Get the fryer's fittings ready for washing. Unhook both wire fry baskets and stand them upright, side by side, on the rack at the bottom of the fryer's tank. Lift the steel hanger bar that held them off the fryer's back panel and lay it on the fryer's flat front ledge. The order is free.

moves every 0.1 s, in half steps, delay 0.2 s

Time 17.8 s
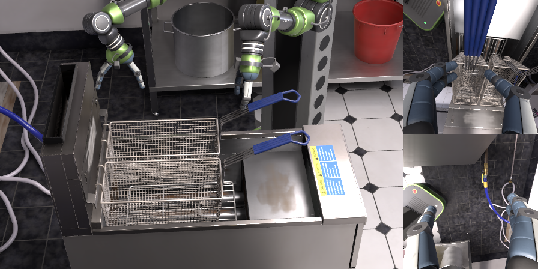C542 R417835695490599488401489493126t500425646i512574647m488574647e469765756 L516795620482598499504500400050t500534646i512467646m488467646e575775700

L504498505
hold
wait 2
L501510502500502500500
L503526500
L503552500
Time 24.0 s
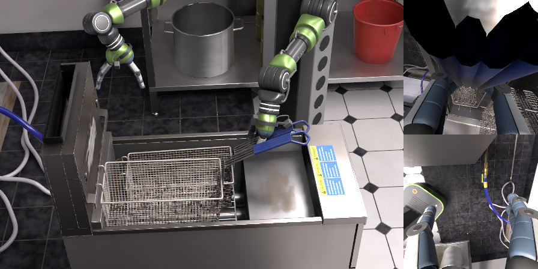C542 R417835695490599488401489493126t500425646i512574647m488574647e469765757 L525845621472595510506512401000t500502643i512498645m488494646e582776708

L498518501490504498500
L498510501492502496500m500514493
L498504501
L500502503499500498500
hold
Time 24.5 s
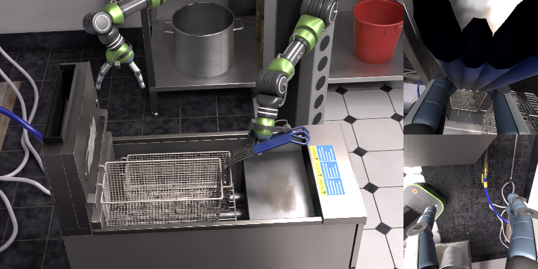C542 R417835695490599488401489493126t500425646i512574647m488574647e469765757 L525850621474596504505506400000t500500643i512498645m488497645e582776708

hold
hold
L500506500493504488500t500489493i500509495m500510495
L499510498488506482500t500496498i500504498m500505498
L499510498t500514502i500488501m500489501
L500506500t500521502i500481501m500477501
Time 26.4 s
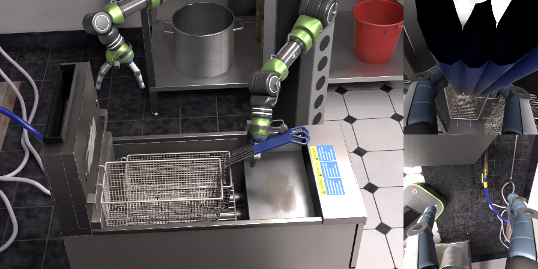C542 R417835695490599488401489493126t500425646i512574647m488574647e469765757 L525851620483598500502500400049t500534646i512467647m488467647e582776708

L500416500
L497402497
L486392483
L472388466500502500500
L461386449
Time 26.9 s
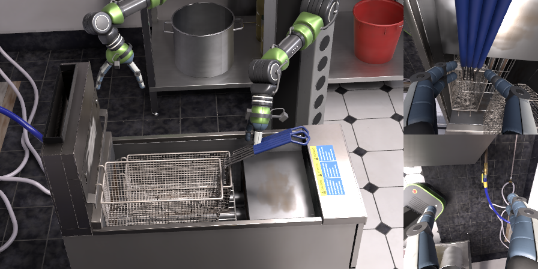C542 R417835695490599488401489493126t500425646i512574647m488574647e469765757 L524836620483598499502500400049t500534646i512467647m488467647e582776709

L455386439498502501500
L456386433
L459388428
L468396420498502501500
L478408412
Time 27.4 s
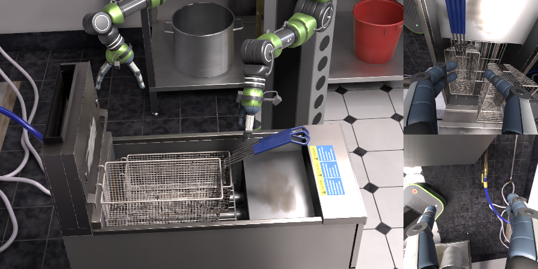C542 R417835695490599488401489493126t500425646i512574647m488574647e469765757 L516813608482598499501499400049t500534646i512467647m488467647e573774695

L494428404500500503500
L509444397
L522464397501498502500
L528476402
L526486424502498499500
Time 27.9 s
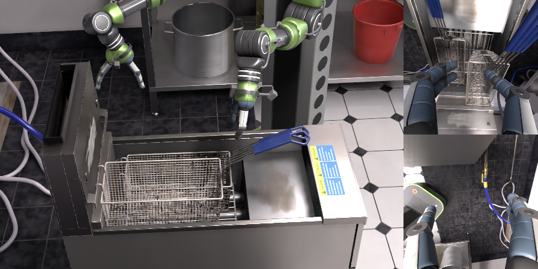C542 R417835695490599488401489493126t500425646i512574647m488574647e469765757 L513796589481598499501499400049t500534646i512467647m488467647e565768677

L521492450
L511494476
L505496491
L503498500498500501500
hold
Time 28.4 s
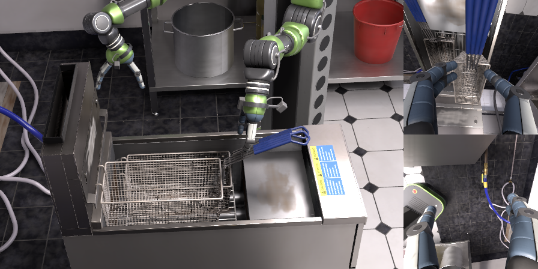C542 R417835695490599488401489493126t500425646i512574647m488574647e470765757 L517794576481598500502500400049t500534646i512467647m488467647e563764668

hold
L501498502
hold
hold
L498498501
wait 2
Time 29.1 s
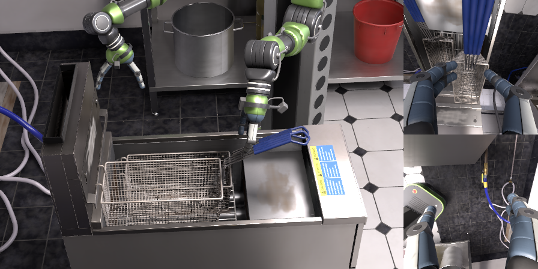C542 R417835695490599488401489493126t500425646i512574647m488574647e469765757 L517794575481598500502500400049t500534646i512467647m488467647e563764668

hold
hold
L503506503
L503518503
L504540502
L504556502
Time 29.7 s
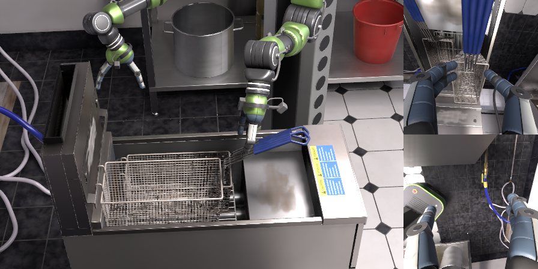C542 R417835695490599488401489493126t500425646i512574647m488574647e469765757 L517795575481598500502500400049t500534646i512467647m488467647e563764669

L503566503
L500568503500498500500t500495500i500505500m500504500
L496562501t500487500i500513500m500512500
L494556502
L493546504t500487500i500513500m500512500
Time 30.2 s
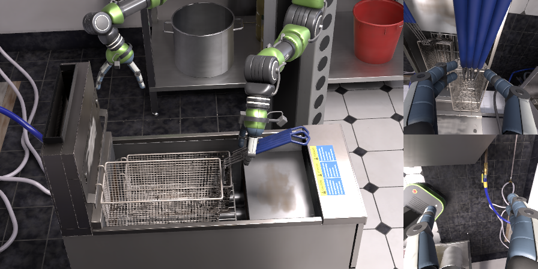C542 R417835695490599488401489493126t500425646i512574647m488574647e469765757 L517808575481598500502500400041t500530646i512471647m488471647e564765671

L493536504t500488500i500512500m500512500
L495526504t500494500i500506500m500510500
L498516501t500495500i500506500m500505500
L500508503t500497499i500503499
Lt500493497i500506498m500503498
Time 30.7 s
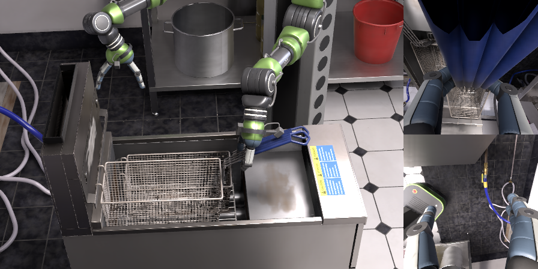C542 R417835695490599488401489493126t500425646i512574647m488574647e469765757 L516816575481598500503500400011t500515646i512486647m488487647e564766671

Lt500499500i500501500m500502500
hold
Lt500502501
hold
L501498502t500495500i500506500m500505500
hold
Lt500495500m500505500
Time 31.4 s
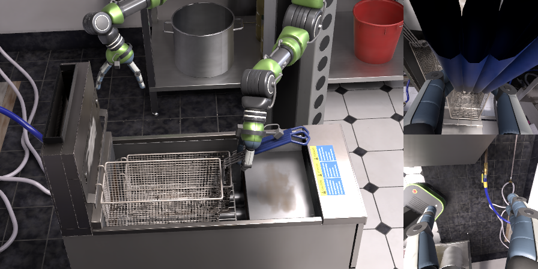C542 R417835695490599488401489493126t500425646i512574647m488574647e469765757 L516817575481598500503500400005t500511645i512489647m488489647e564766671

Lt500499500i500502500m500501500
L501496502t500494497i500505498m500505498
L501494502499500506500t500487493i500511495m500511495
L504490502500500513500t500480489i500516492m500516492
L507486502499500521500t500484491i500514493m500513494
L507480502502500524500t500491496i500508496m500507497
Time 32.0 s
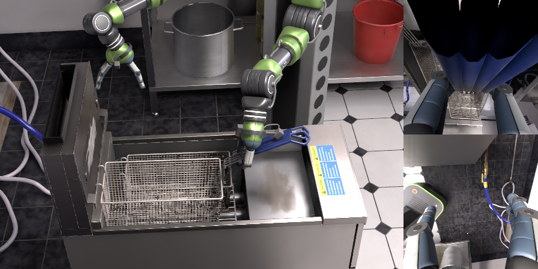C542 R417835695490599488401489493126t500425646i512574647m488574647e469765757 L515816575480598500503500400000t500503643i512497646m488496645e565766671

L505472503503500523500t500498500i500503499m500502500
L505464503505498516500t500499500i500502499m500501500
L504454505509496511500t500491495i500508496m500508496
L503444503512496508500t500482489i500514493m500515492
L503440503514496507500t500481488i500515492m500517491
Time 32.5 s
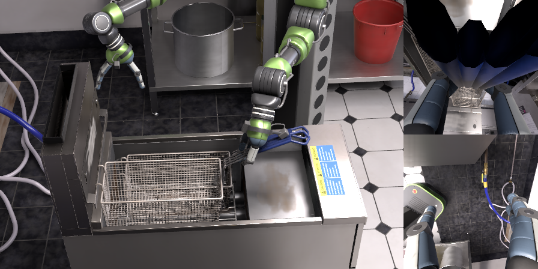C542 R417836695490599488401489494126t500425646i512574647m488574647e469765757 L516813576468595502503503400000t500504645i512497646m488495647e567767672

L503444503513496510500
L503456503t500483491
L504468502504498512500t500484491
hold
hold
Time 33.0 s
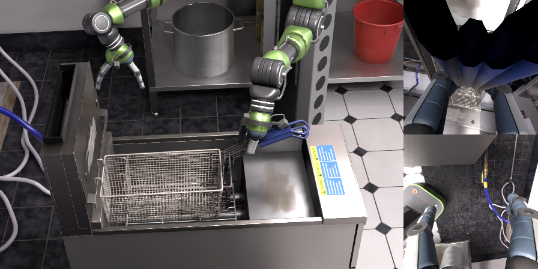C542 R417836695490599488401489493126t500425646i512574647m488574647e470765757 L516805576471595509506512401000t500502643i512499645m488495646e565764668

hold
hold
L497494503
R500500503 L500492503
L508488504
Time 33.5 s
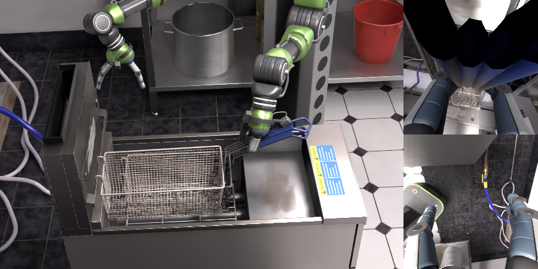C542 R417835694490599488401489493126t500425646i512574647m488574647e470765757 L517803576470595509507512401000t500502643i512499645m488495646e566764667

L522482505
L543482509499500508500
R503496503 L559486512500500510500
L554514513
L537544511
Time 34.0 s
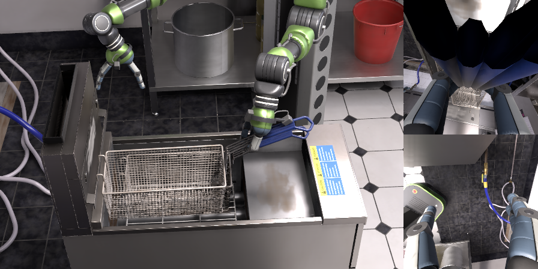C542 R417836694490599488401489493126t500425646i512574647m488574647e470765757 L520802577470595509507512401000t500502643i512499645m488495646e568765669

L519578508
L505594503
L500604503499500508500
L498608504
L498606504
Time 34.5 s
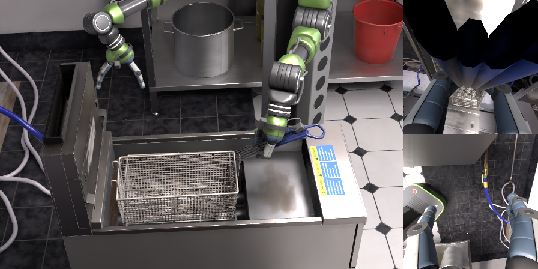C542 R417835694490599488401489493126t500425646i512574647m488574647e470765757 L526815578469595510506513401000t500502643i512499645m488495646e570767672

L498604504
L500592503498498507500
L501580504
L501562504
L500548503
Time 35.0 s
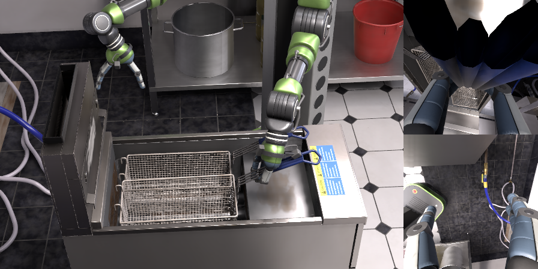C542 R417835694490599488401489493126t500425646i512574647m488574647e470765757 L526838578470595510507513401000t500502643i512499645m488495646e569766670

L498538501497502505500
L498530501493504501500
L497522503490504498500
L497514503489504496500
L498508504492504496500
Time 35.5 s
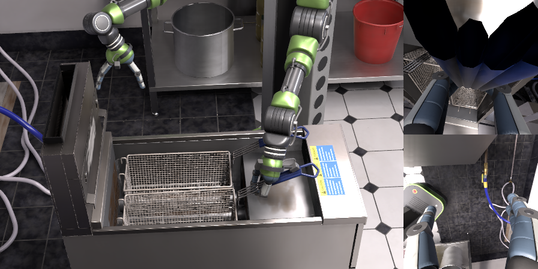C542 R417835694490599488401489493126t500425646i512574647m488574647e470765757 L526848577472596508506510401000t500501643i512499645m488497645e568765668

Lm500514493
hold
L500500503500500500500m500513493
hold
hold
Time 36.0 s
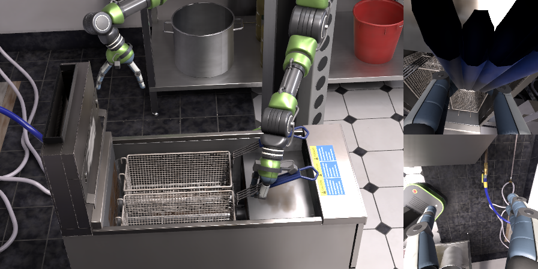C542 R417835695490599488401489493126t500425646i512574647m488574647e470765757 L525850577474597505504506400000t500501643i512499645m488498645e568765669

hold
L501506502493502488500t500492496i500507497m500507497
L498512501488504482500t500501500i500501500m500501500
L498512501489506483500t500502500i500498500m500498500
L498506501t500512501i500488500m500489500
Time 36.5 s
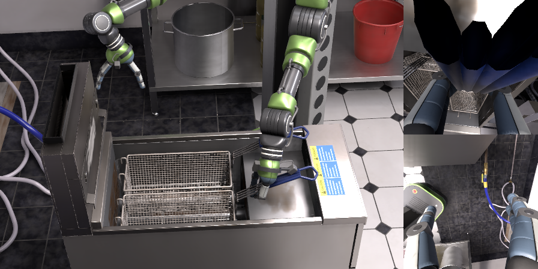C542 R417835695490599488401489493126t500425646i512574647m488574647e470765757 L525851577479598502504503400000t500502643i512498646m488497646e567765669

Lt500515501i500480500m500481500
Lt500527502i500475501m500476501
Lt500523502i500479501m500479501
Li500485501m500485501
Lt500508500i500492500m500492500
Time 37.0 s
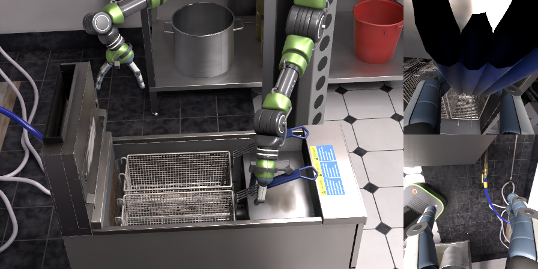C542 R417835695490599488401489493126t500425646i512574647m488574647e470765757 L525852577483598500502501400034t500526645i512475646m488475647e566765669

hold
hold
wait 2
L501488502
L500474503
L500450503
